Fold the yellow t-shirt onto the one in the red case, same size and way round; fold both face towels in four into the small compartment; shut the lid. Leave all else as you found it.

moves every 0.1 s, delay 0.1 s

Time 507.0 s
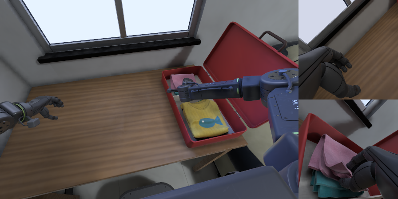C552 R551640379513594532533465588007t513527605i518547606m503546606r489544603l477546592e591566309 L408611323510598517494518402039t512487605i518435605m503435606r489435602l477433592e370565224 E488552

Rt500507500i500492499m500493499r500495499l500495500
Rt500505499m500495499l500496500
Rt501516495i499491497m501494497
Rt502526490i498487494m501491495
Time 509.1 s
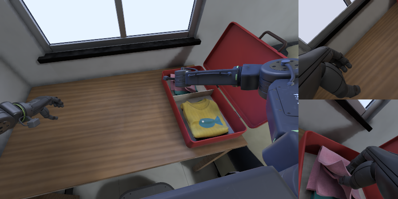C552 R545629385510597523539475588001t514528606i518542605m507542607r489538602l476540592e588560312 L408611323510598517494518402039t512487605i518435605m503435606r489435602l477433592e370565224 E488552

R496496503
R498498501
R500499500
hold
hold
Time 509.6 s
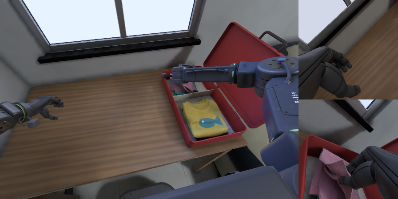C552 R543629386509597522540476588001t513528606i518542605m502542607r489538602l476540592e585560313 L408611323510598517494518402039t512487605i518435605m503435606r489435602l477433592e370565224 E488552

hold
hold
R501499499
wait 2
R501501499500498500500
R501503498501495499500
R501505498502491499500
R501507497503487499500
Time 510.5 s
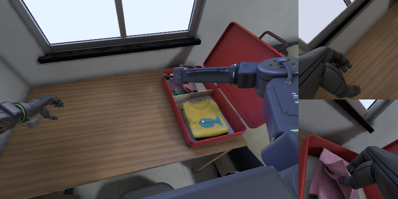C552 R544629386509597523537475589001t513528606i518542605m502542607r489538602l476540592e586560313 L408611323510598517494518402039t512487605i518435605m503435606r489435602l477433592e370565224 E488552

R501508497504486499500
R502509496504485499500e510502494
R501510495505486499500e509503494
R501511494506486499500e510504493
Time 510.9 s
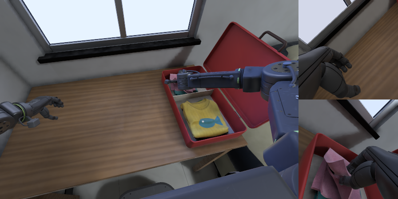C552 R544632385507596528521471593001t513528606i518542605m502542607r489538602l476540592e589561311 L408611323510598517494518402039t512487605i518435605m503435606r489435602l477433592e370565224 E488552

R502513492507488499500
R501513492508490499500
R501512492507493500500
R500509494505495500500
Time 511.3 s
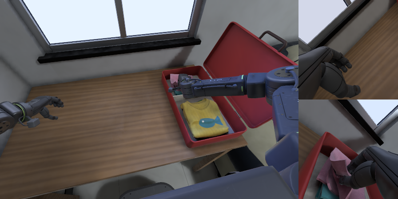C552 R544636383504593537508463593001t514529606i518542606m502542607r489538602l476540592e592563308 L408611323510598517494518402039t512487605i518435605m503435606r489435602l477433592e370564224 E488552

R500505496503497500500
hold
R501500499
hold
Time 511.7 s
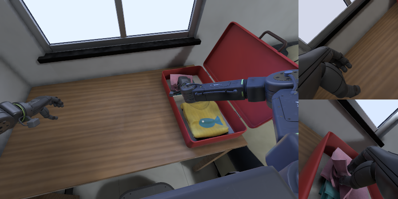C552 R544638382503592540505460591001t514529606i518543606m502542607r489538602l476540592e593565307 L408611323510598517494518402039t512487605i518435605m503435606r489435602l477433592e370565224 E488552

hold
R501499499t502528489i498486494m502491495r500501500l500501500
Rt500519493i499492496m501496496r500503500l500503500
R501498498t499505498i499504500m501506499r500508500l500509500
Rt498506499i499501500m500501498r500505500l500505500
R500497498t499499499i499505499m501505498r500508500l500508500
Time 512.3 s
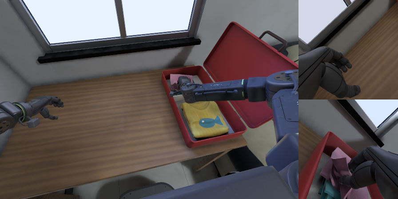C552 R544638382503592540505460591004t514530605i518547606m503546607r489543602l476545592e593565307 L408611323510598517494518402039t512487605i518435605m503435606r489435602l477433592e370565224 E488552

R500497498t499501499i499501498m500502498r500504501l500503500
R500497498t499496498i499507497m500508498r500508500l501506500
R500497498501500501500t499499498i499503498m500504499r500503500l500503500
R500497498t499493499i500508499m500506500r500507500l500507500
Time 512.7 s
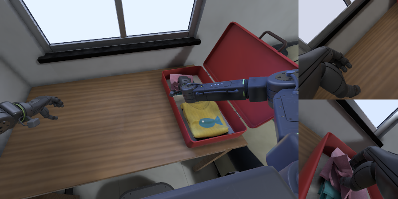C552 R544637382503592540505460591011t513528604i517552604m503552604r489550602l477551592e594565307 L408611323510598517494518402039t512487605i518435605m503435606r489435602l477433592e370565224 E488552

R500497497t500494500i500504501m500503501l500506500
R501495496499499500500t500492501i501506502m500506501r500508500l500508500
R501491494l500506500
R501488493498500500500t500496500i500503500m500505500r500505500l500505500
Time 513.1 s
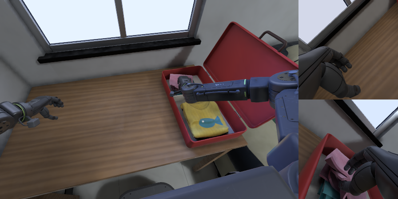C552 R544636381502591540505460591024t512521604i517558605m503557605r489558602l477559592e595564306 L408611323510598517494518402039t512487605i518435605m503435606r489435602l477433592e370565224 E488552

R501484492497500500500t500498500m500502500
R504478493495498500500t500498500i500502500m500502500r500502500l500502500
R506472495493496500500e513477493
R509467498491493500500e515472491
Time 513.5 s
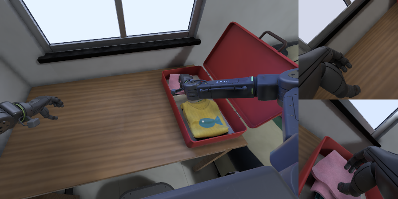C552 R544630379501593537503463593030t512518604i517561605m503561605r489561602l477563592e598561305 L408611323510598517494518402039t512487605i518435605m503435606r489435602l477433592e370565224 E488552

R510464500489491500500e514470491
R512463502488490499500
R513463504489489499500
R514463506489489499500
